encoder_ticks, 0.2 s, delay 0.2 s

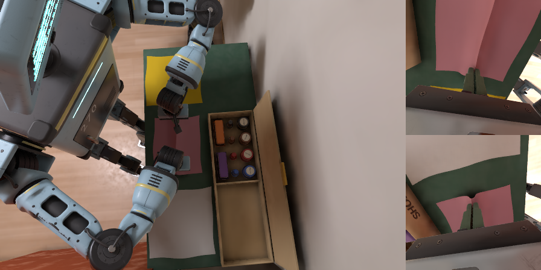R joints 101 22 -116 110 -103 66 -21, 370 -76 44, 0 0 -100, -93 -38 0, 2. L joints 90 32 -108 127 65 -77 31, 293 107 45, 0 -1 -100, -93 -38 0, 2. Torso joints 490. Base. Camera 513 -173 1039, -9 25 -96, 94 34 0
3201,2301,729,3298,881,2799,1806,2,3078,2417,815,3490,2786,1176,2402,2,490,0,0,2048

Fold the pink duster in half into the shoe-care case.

3262,2307,753,3335,930,2838,1827,0,3129,2432,854,3541,2837,1145,2397,0,491,0,0,2048
